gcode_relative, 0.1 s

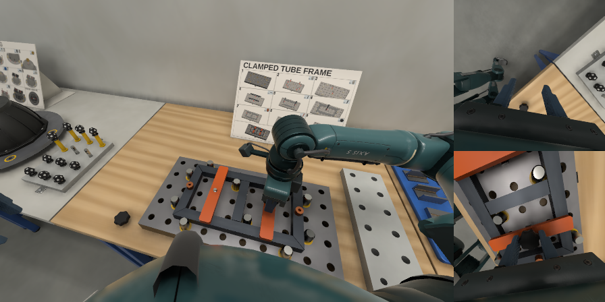R 314 -171 942, 0 0 -100, 85 -53 0, 39. L 342 394 993, 1 0 -100, 99 12 1, 54. Base. Head -11 45. Camera 109 -16 1349, 69 -14 -71, -20 -98 0

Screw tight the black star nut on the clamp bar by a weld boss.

T1 G91 G1 X0.5 Y-0.1 Z-0.1 A0.1 B0.0 C-11.9 S0.0
